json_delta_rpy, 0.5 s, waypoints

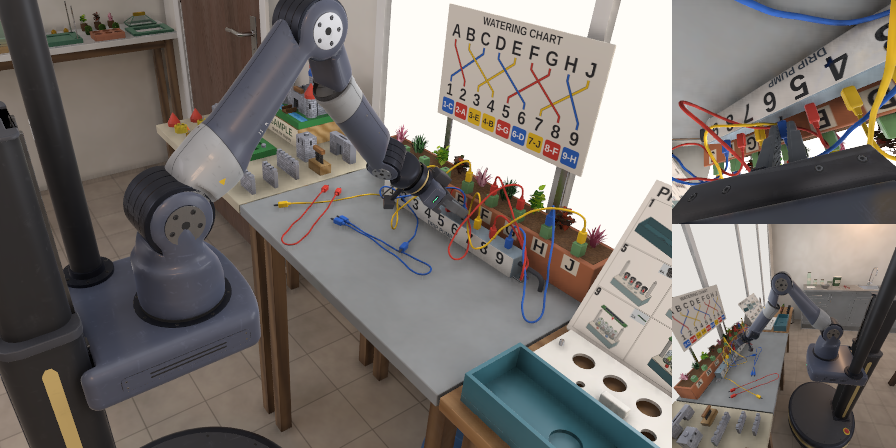R 677 -35 897, 73 -29 -62, 37 93 0, 12. Base. Camera -159 -787 1532, 48 70 -53, 83 -55 1

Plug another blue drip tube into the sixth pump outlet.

{"arm": {"position": {"x": -1.3, "y": 0.1, "z": -16.1}, "rotation": {"roll": 0.1, "pitch": 0.4, "yaw": 0.0}, "grip": 0.00}, "base": {"forward": -0.1, "left": -0.1, "turn_left": 0.0}}
